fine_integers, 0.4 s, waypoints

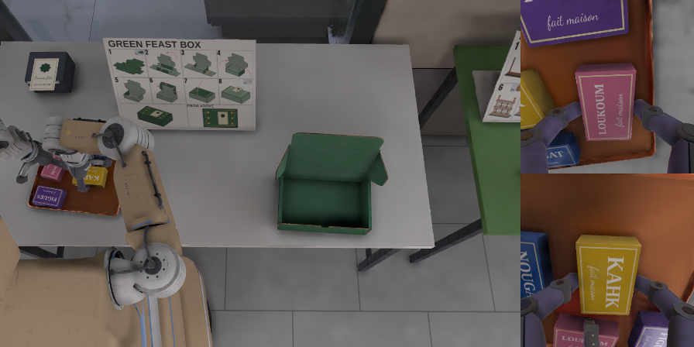R 415 -28 29, 3 13 -99, -97 25 0, 55, tips 0 -37 146, 0 35 146. L 469 71 29, 13 -6 -99, 43 90 0, 52, tips 0 34 146, 0 -34 146. Base. Camera -120 -445 1297, 33 -7 -94, -18 -98 1
41478,-2848,2861,-18538,23981,1308,5480,0,-3657,14591,0,3483,14635,46915,7105,2864,6668,29290,-476,5159,0,3448,14575,0,-3371,14638,0,0,0

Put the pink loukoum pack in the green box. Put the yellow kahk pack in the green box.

41326,-3016,5998,-18437,24008,1349,3770,0,-2484,14394,0,1808,14336,46834,7148,5436,6664,29287,-468,3475,0,2323,14378,0,-1775,14323,16,33,5
